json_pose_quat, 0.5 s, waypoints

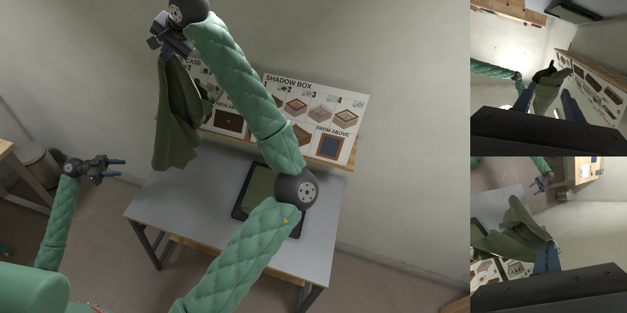R 741 -12 1642, 22 55 -81, 1 83 56, 2. L 667 266 1101, 24 -96 10, 97 25 0, 50. Base. Camera 86 -432 2101, 61 20 -77, 31 -95 1
{"right": {"position": [0.741, -0.012, 1.642], "rotation": [0.105, 0.036, 0.950, 0.292], "gripper": 0.002}, "left": {"position": [0.667, 0.266, 1.101], "rotation": [0.587, 0.411, 0.528, -0.456], "gripper": 0.050}, "base": [0.000, 0.000, 0.000]}

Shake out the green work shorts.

{"right": {"position": [0.742, 0.000, 1.587], "rotation": [0.101, 0.036, 0.950, 0.294], "gripper": 0.000}, "left": {"position": [0.667, 0.264, 1.102], "rotation": [0.586, 0.411, 0.529, -0.456]}, "base": [0.000, 0.000, -0.001]}
